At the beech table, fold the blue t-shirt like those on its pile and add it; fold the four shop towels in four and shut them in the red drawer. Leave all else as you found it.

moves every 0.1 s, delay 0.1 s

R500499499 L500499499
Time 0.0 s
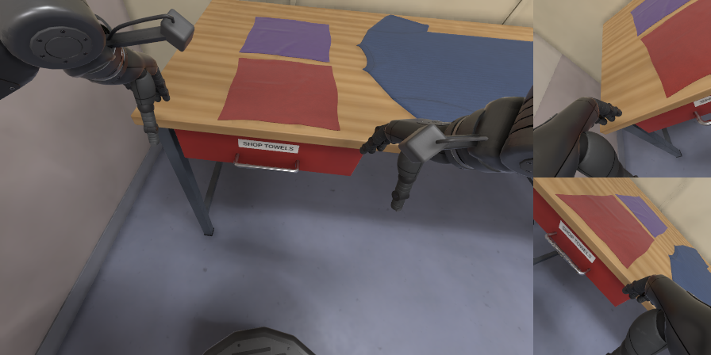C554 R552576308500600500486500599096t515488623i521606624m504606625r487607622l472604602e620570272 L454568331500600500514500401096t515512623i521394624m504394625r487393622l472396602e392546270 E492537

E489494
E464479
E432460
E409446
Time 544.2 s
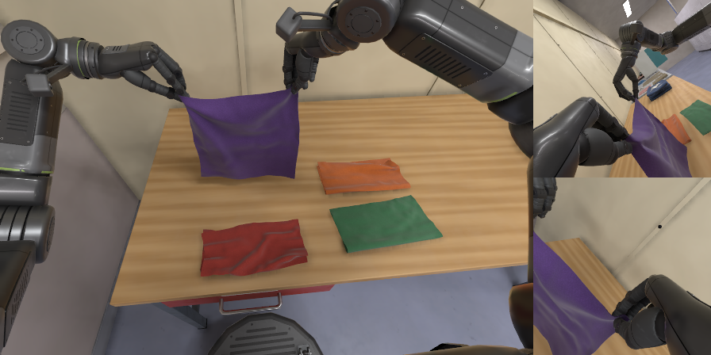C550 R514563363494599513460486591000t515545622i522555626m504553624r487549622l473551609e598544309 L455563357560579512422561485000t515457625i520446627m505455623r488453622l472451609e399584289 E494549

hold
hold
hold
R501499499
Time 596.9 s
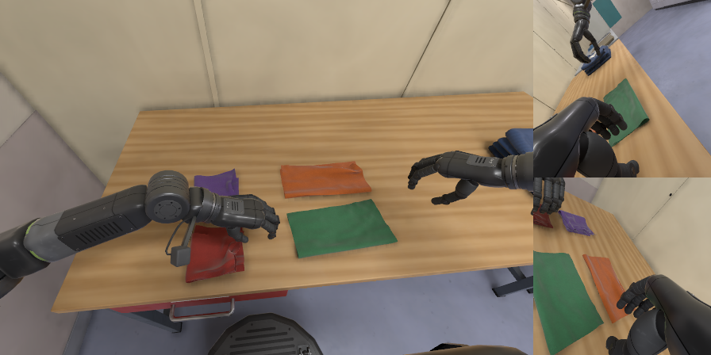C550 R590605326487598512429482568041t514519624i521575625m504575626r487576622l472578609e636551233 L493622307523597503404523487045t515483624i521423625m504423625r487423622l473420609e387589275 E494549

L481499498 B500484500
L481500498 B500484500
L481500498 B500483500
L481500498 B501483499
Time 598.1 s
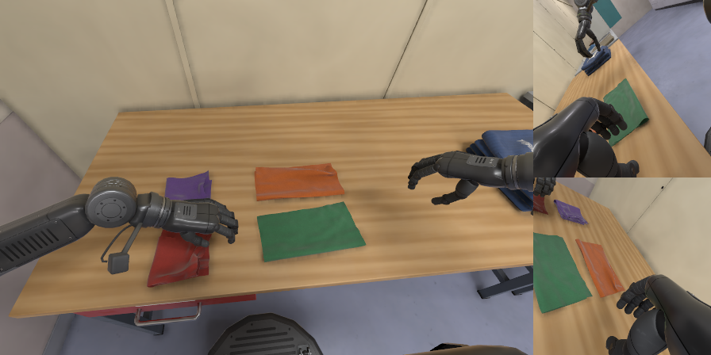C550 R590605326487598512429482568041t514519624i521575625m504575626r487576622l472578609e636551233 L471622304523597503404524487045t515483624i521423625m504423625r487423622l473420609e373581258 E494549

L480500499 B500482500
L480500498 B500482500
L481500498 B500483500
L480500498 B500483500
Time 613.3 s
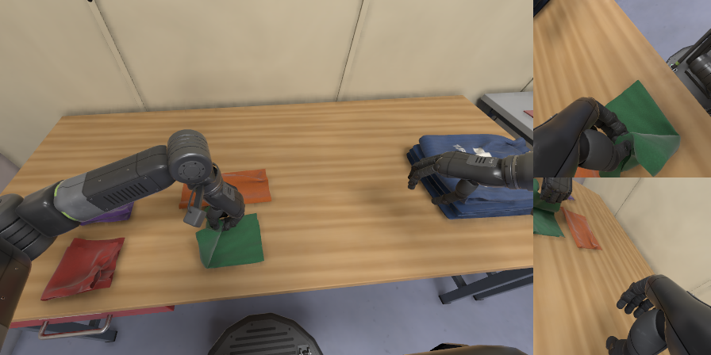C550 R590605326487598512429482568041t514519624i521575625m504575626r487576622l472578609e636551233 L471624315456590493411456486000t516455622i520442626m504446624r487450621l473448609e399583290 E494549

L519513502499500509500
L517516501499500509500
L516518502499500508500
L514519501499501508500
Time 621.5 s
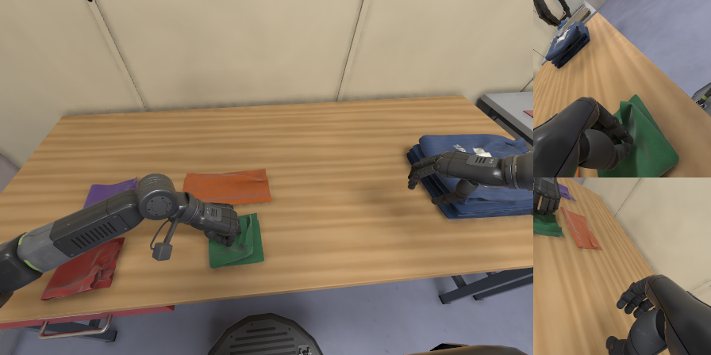C550 R590605326487598512429482568041t514519624i521575625m504575626r487576622l472578609e636551233 L474638311503600500401503490000t515458624i522449626m504450625r487449622l472447609e385592269 E494549

L502509500501500493500
L501507500500500496500t501492498i499506498m500502500r500504500l500504500
L500503500500500498500t502483494i498511496m501504498
Lt503477490i498515494m501506497
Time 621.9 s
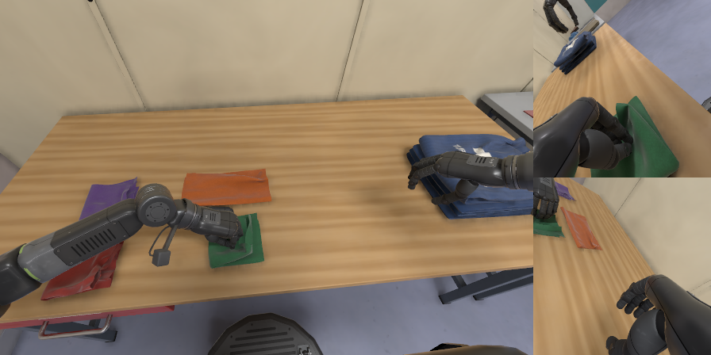C550 R590605326487598512429482568041t514519624i521575625m504575626r487576622l472578609e636551233 L476642311511599501401511490000t515457624i522449626m504451625r487451622l472449610e384595265 E494549

hold
hold
Lt503479491m500506497
L499501500
hold
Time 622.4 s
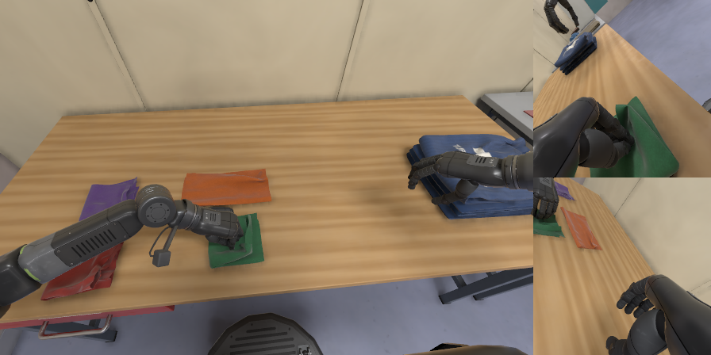C550 R590605326487598512429482568041t514519624i521575625m504575626r487576622l472578609e636551233 L476642311512599501401512490000t514455623i523451625m504451625r487453622l472451609e384595265 E494549

L499501500m501506497
L499501500t504479491
L499502500
Lt504480491
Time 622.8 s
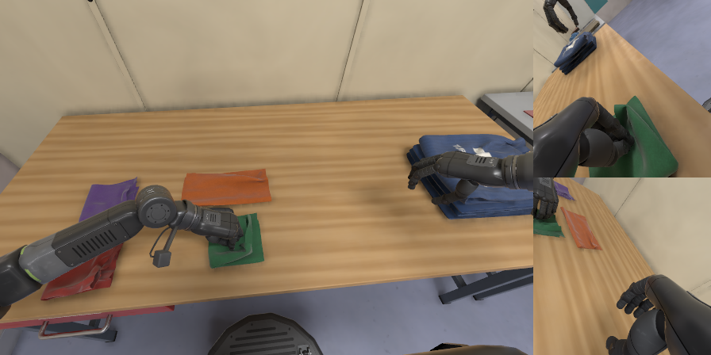C550 R590605326487598512429482568041t514519624i521575625m504575626r487576622l472578609e636551233 L476643311512599501401512490000t514454624i523451625m503451625r487453622l472451609e384595265 E494549

L501501501t503487494i497509496m501503498r500497500l500497500
L503501501t502496498i498504498m501500499l500496500
L504501501t501508501i498494500m500492501r500489501l500491500
L503500501t501503500i499494501m500497500r500496500l500496500
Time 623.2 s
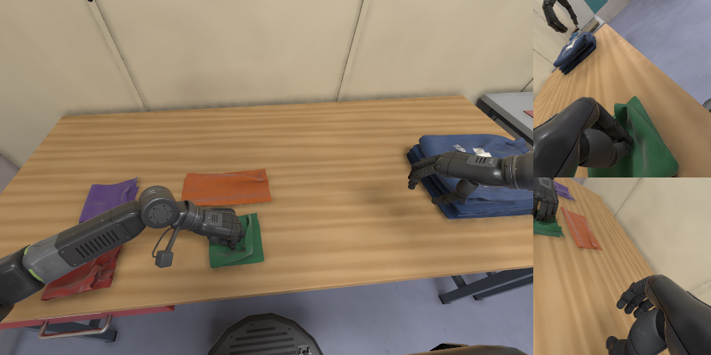C550 R590605326487598512429482568041t514519624i521575625m504575626r487576622l472578609e636551233 L477643311512599501401512490000t514457624i522451625m504450625r487450622l472448609e385596265 E494549

L503501501t502508500i499492500m500493500r500493500l499493500
L503501501t502505501i500497500m500498500r500499500l500498500
L503500500t502511500i500493499m500493500r500493500l500493500
L503500500t501508501i500496500m500497501r500497500l501497500
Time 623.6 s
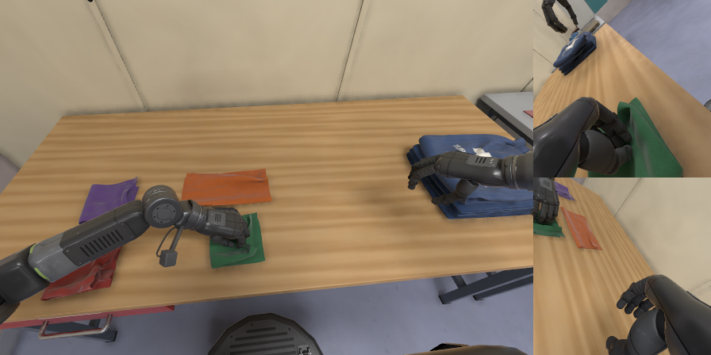C550 R590605326487598512429482568041t514519624i521575625m504575626r487576622l472578609e636551233 L479643312512599501401512490003t515463624i521444626m504444625r487443622l472442609e386596267 E494549

L504500500t501513500i500492500m500492500r500492500l500492500
L503500501t501509500i500497500m500496500r500497500l500497500
L503501500t501513500i500493500m500492500r500492500l500492500
L503501500t501509500i500497500m500497500r500497500l500496500
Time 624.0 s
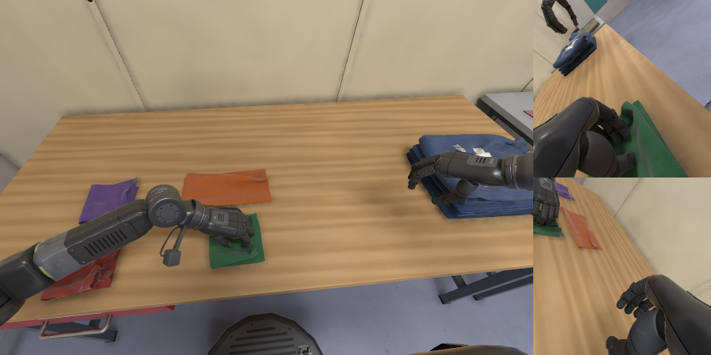C550 R590605326487598512429482568041t514519624i521575625m504575626r487576622l472578609e636551233 L480643312512599501401512490019t515472623i521437625m504437625r487437622l472435609e387597268 E494549

L503500500t501514500i500491500m500492500r500492500l500492500
L503500501t501510500i500494500r500496500l500496500
L503500501t501514500i500491500m500489500r500491500l500492500
L503500501t500510500i500495500m500494500r500495500l501495500
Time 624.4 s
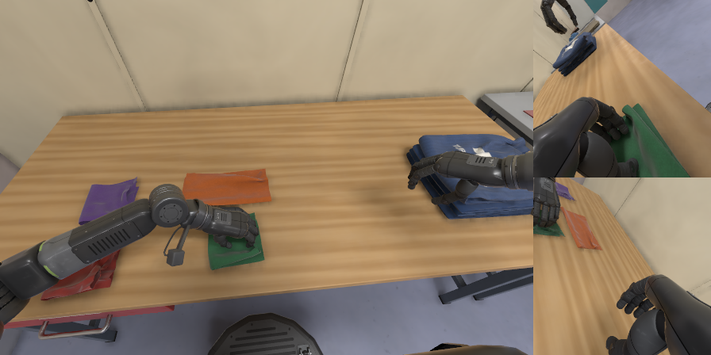C550 R590605326487598512429482568041t514519624i521575625m504575626r487576622l472578609e636551233 L482643312512599501401512490037t516482623i521430625m504430625r487429622l472428609e388597268 E494549

L503501501t500514500i500489501m500488501r500491500l501491500
L504500501t500510500i500492500r500495500l500495500
L503500500t500514500i500491500m500487500r500491500l500491500
L503501500m500495500l500495500
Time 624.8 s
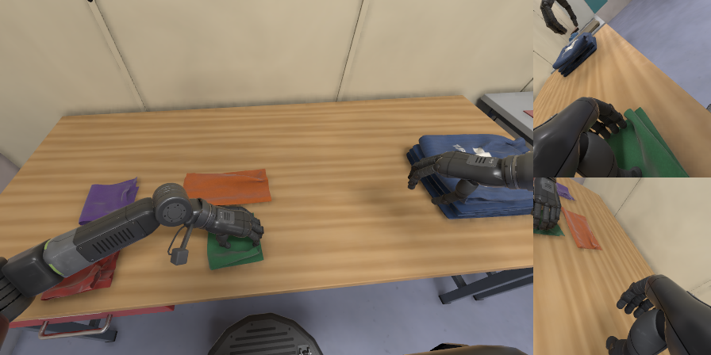C550 R590605326487598512429482568041t514519624i521575625m504575626r487576622l472578609e636551233 L484642312512599501401512490059t516493623i521419625m504418625r487421622l473419610e389598270 E494549

L503501500t500513499i500492500m500493500r500490500l501494500
L502500501t500513499i500491500m500494500r500491500l501494499
L501500501t500510499
Lt500505500l499495498
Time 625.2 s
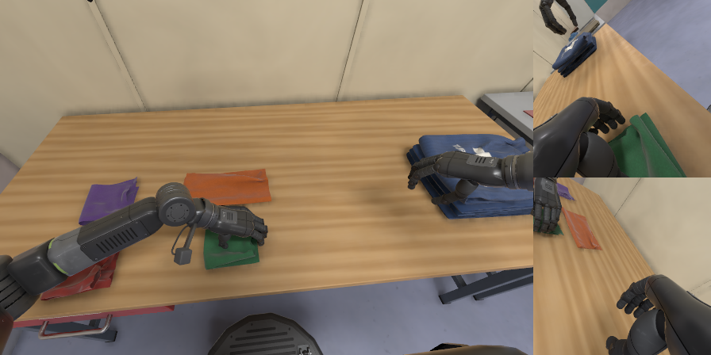C550 R590605326487598512429482568041t514519624i521575625m504575626r487576622l472578609e636551233 L485642312511599501401511490083t515507623i521409625m504409625r487409622l473409609e390598271 E494549

Lt500500501
Lt500497501
Lt499495501
Lt499497501i500501500m500501500l500497499
L498499500500500499500t500492501
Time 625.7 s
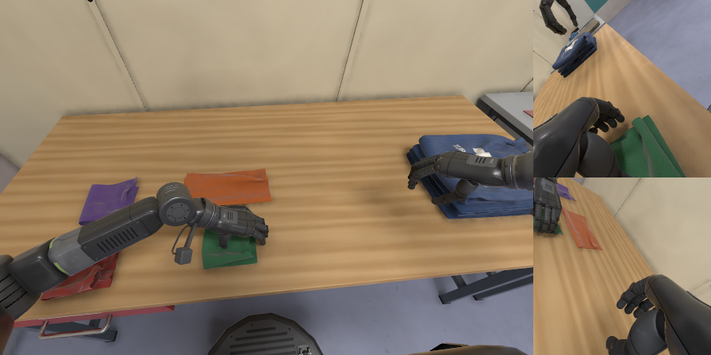C550 R590605326487598512429482568041t514519624i521575625m504575626r487576622l472578609e636551233 L485642312511599501401511490085t515507623i521408625m504408625r487408622l473409609e390598271 E494549

L497496500t500492501i500503500m500502500r500502500l500499500
L496494501500500498500m500502500r500503500l500501501
L497492502501500497500t500494500i500504500m500504500r500504500l500503501
L506494503501500497500t500495500i500504500m500505500r500504500l500504501
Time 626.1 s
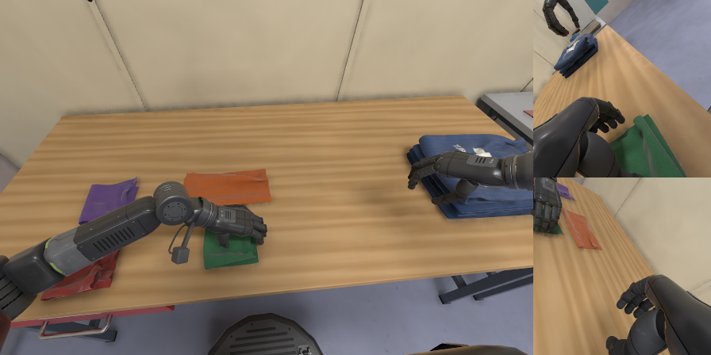C550 R590605326487598512429482568041t514519624i521575625m504575626r487576622l472578609e636551233 L484641312513599501401513490075t515500624i521410625m504410625r487410622l473408608e390598270 E494549

L518497503t500494500i500505500m500505500r500504500l500504501
L522499498500500498500t500495500i500505500m500505500r500504500l499502500
L518499490t500495500i500505500m500505500r500504500l499500499
L512499478t500496500i500505500m500505500r500505500l499498499
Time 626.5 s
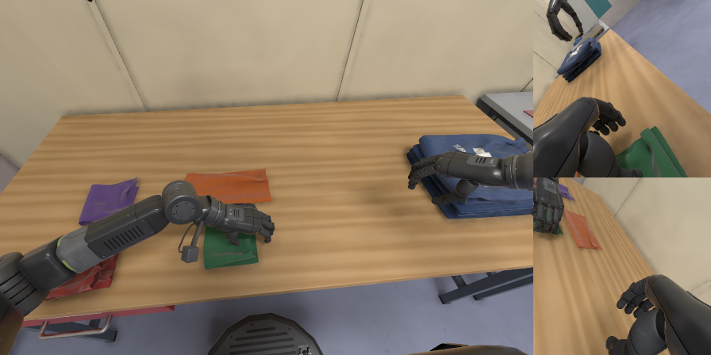C550 R590605326487598512429482568041t514519624i521575625m504575626r487576622l472578609e636551233 L491640312516599502402516490062t515493624i521416625m504416625r487415622l473417611e393599272 E494549

L507498470t500496500i500505500m500505500r500505500l499497498
L503493472t500495500i500503500m500503500r500504500l499497498
L499487480t500495500i500503500m500503500r500504500l499492498
L495479489500500501500t500495500
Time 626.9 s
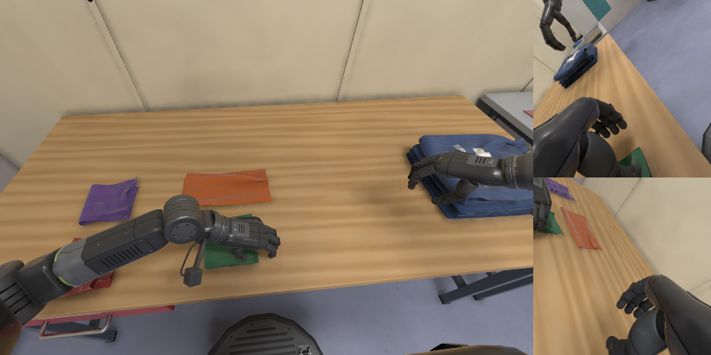C550 R590605326487598512429482568041t514519624i521575625m504575626r487576622l472578609e636551233 L494638302516599502402516490052t515488624i521421625m504421625r487420622l473418611e392601270 E494549

L492474495499500502500t500498500r500505500l499493498
L487475500t500492499i500505499m500503499r500507500
L484480504499500501500t499500500i499500500m500501500r500500499l500502500
L480486508500500501500t500499500i500499500l500508500
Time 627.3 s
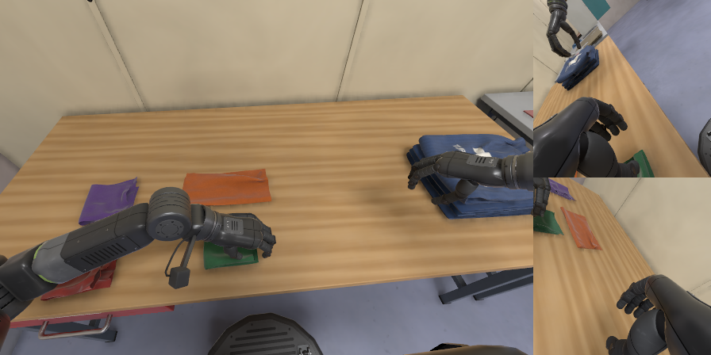C550 R590605326487598512429482568041t514519624i521575625m504575626r487576622l472578609e636551233 L490628300514599502402514489042t515482624i521425625m504424625r487426622l472411609e389598270 E494549

L476488511500500501500t500502500r500496500l500508500
L473489515500500501500m500499500l499504499
L472490517499500501500l499501499
L470491520499500502500i500501500l500501500
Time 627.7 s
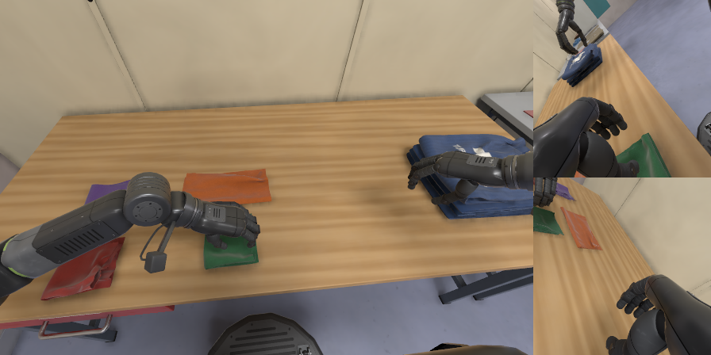C550 R590605326487598512429482568041t514519624i521575625m504575626r487576622l472578609e636551233 L481624305513599502401513489045t515483624i521423625m504423625r487422622l472419609e384592269 E494549

L469493521
L470494522500500501500
L471496522500500501500t500499500m500501500r500501500
L473497522500500502500l500501500
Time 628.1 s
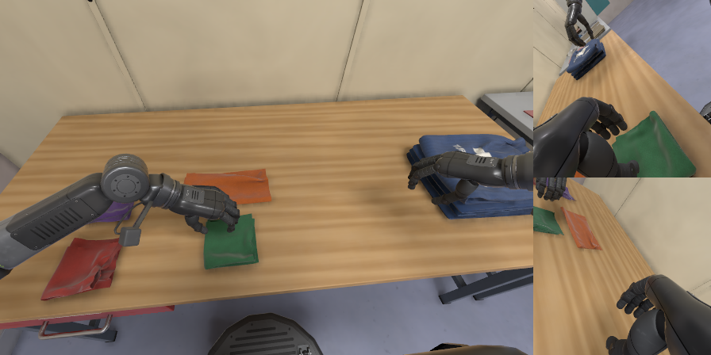C550 R590605326487598512429482568041t514519624i521575625m504575626r487576622l472578609e636551233 L469621313511599501401511489045t515483624i521424625m504423625r487422622l472420610e380587266 E494549

L475498521
L477499521500500501500
L478500521500500501500
L479501522
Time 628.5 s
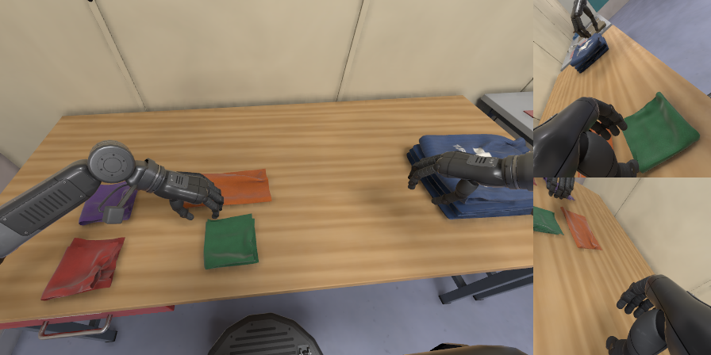C550 R590605326487598512429482568041t514519624i521575625m504575626r487576622l472578609e636551233 L459621322509600501401509489044t515483624i521424625m504424625r487423622l472421610e378584266 E494549

L480502522500500501500
L480502522500500502500
L480503523
L480504524
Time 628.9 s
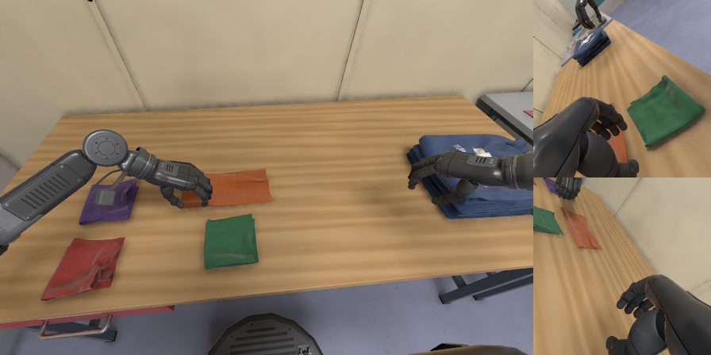C550 R590605326487598512429482568041t514519624i521575625m504575626r487576622l472578609e636551233 L451621330507600501401507490044t515483624i521424625m504424625r487423622l472421610e379584268 E494549

L481505525500500501500e505496511
L482506525
L482507526500500502500
L483508526
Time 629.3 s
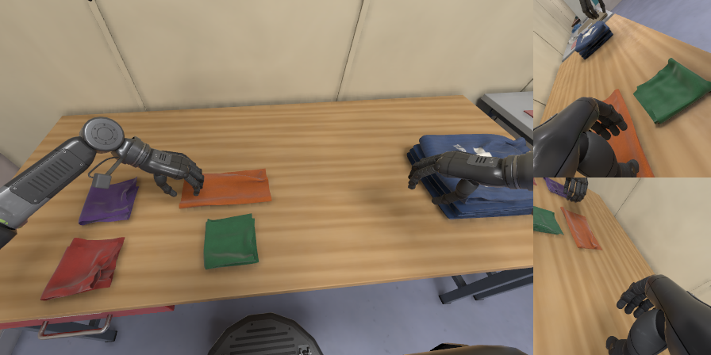C550 R590604326487598512429482568041t514519624i521575625m504575626r487576622l472578609e636551233 L444624340506600501401506490044t515483624i521424625m504424625r487423622l472421610e381582272 E494549

L484508525
L486508522500500501500
L488507519
L492505514
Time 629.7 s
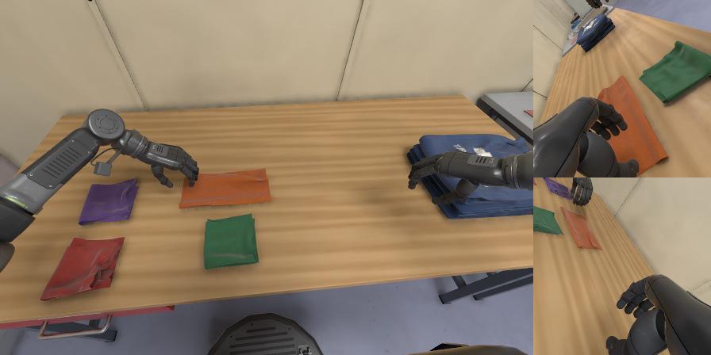C550 R590604326487598512429482568041t514519624i521575625m504575626r487576622l472578609e636551232 L438627350505600500401505490044t515483624i521424625m504424625r487423622l472421610e386583278 E494549

L495503509
L497501504
hold
hold
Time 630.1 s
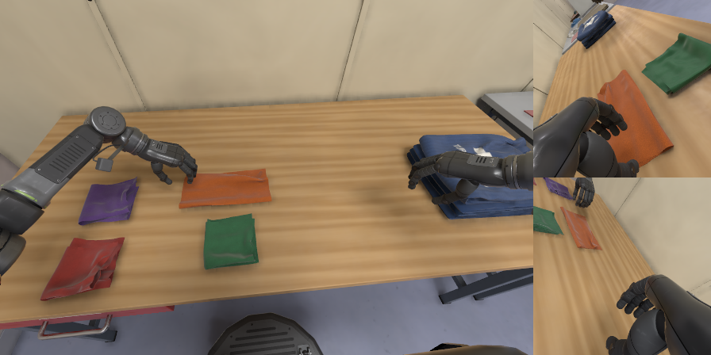C550 R590604326487598512429482568041t514519624i521575625m504575626r487576622l472578609e636551232 L436628353505600500401505490044t515483624i521424625m504424625r487423622l472421610e389583281 E494549

hold
hold
hold
L499500499
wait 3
L501506501500500501500
L502512503
L503519505500501502500
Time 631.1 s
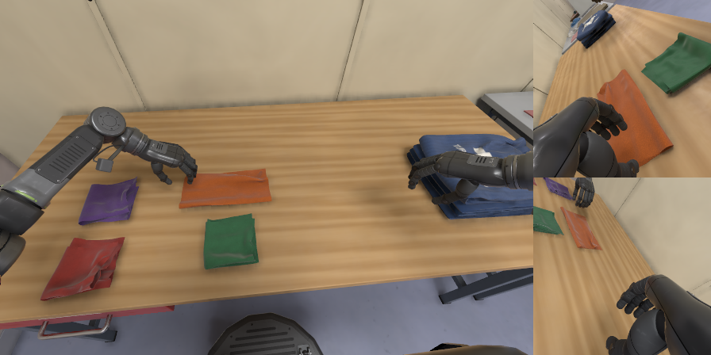C550 R590604326487598512429482568041t514519624i521575625m504575626r487576622l472578609e636551233 L436629353504600500401504490044t515483624i521424625m504424625r487423622l472421610e389583281 E494549

L502522506
L503521505500501502500
L502516504
L501509502
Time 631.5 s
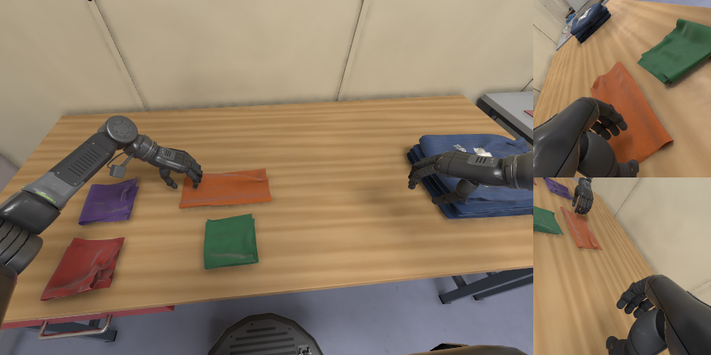C550 R590605326487598512429482568041t514519624i521575625m504575626r487576622l472578609e636551232 L437638356502600500400502491044t515483624i521424625m504424625r487423622l472421610e393586283 E494549

hold
hold
hold
L499503500
L499506500
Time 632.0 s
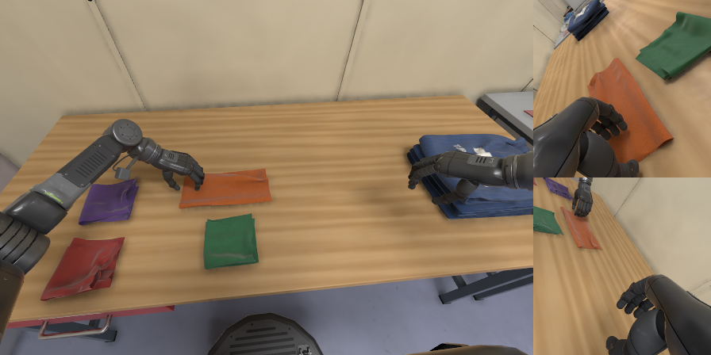C550 R590604326487598512429482568041t514519624i521575625m504575626r487576622l472578609e636551232 L438640356501600500400501491044t515483624i521424625m504424625r487423622l472421610e394587284 E494549

L500508500
L500507500
L499505500
hold
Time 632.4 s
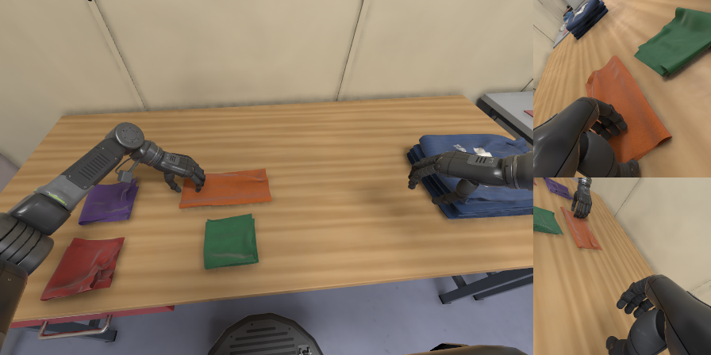C550 R590605326487598512429482568041t514519624i521575625m504575626r487576622l472578609e636551232 L438643356501600500400501491044t515483624i521424625m504424625r487423622l472421610e395588284 E494549

L499500499
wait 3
L499502499
hold
Lm500499501
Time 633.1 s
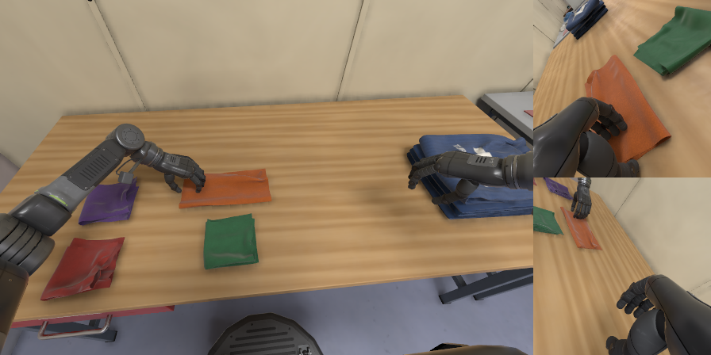C550 R590605326487598512429482568041t514519624i521575625m504575626r487576622l472578609e636551233 L438643356501600500400501491043t515483624i521424625m504424625r487423622l472421610e395588284 E494549

L499503500
Li500499501
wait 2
L498503499t500499500i500501500m500501500r500504500l500504500
L497504499t500493499i500504499m500502499r500507500l500507500
L496503499t500496500i500504500m500504500r500504500l500503500
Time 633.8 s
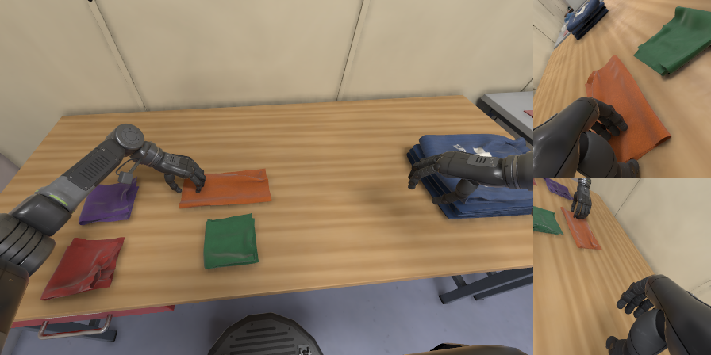C550 R590605326487598512429482568041t514519624i521575625m504575626r487576622l472578609e636551233 L438643357502600500400502491043t515482624i521424626m504424625r487424622l472422610e395588284 E494549

L495503499t500495500i500504500m500502500r500504500l500504500
L495503499t500501501i500501500r500501500l500501500
L495503499t500501500i500502500r500503500l500503500
L495503499t500492499i500507499m500503500r500503500l500503500
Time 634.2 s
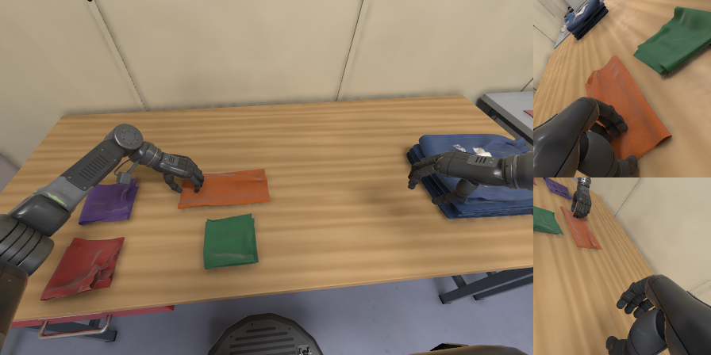C550 R590604326487598512429482568041t514519624i521575625m504575626r487576622l472578609e636551233 L437643356502600500400502491036t515478624i521426625m504427625r487430622l472428610e395588284 E494549

L495504500t501482496i500511498m500506499
L495504500t502479494i500513497m500507498
L495503499t502483495i500511498m500507499r500503500l500503500
L495503499i500508499m500505500r500504500l500504500
